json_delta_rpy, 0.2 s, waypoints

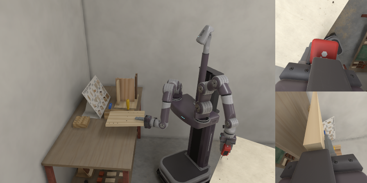R 509 -59 907, 67 -74 -7, 1 -8 100, 22. L 91 481 873, 0 0 -100, 77 -64 0, 46. Base. Camera 1125 1264 1908, -38 -81 -45, -90 43 0

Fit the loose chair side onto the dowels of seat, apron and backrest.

{"right": {"position": {"x": 2.2, "y": -7.4, "z": 46.6}, "rotation": {"roll": 7.1, "pitch": -4.1, "yaw": -1.8}, "grip": 0.00}, "left": {"position": {"x": -0.2, "y": 0.0, "z": 1.1}, "rotation": {"roll": 0.1, "pitch": -0.1, "yaw": 0.0}, "grip": 0.38}}
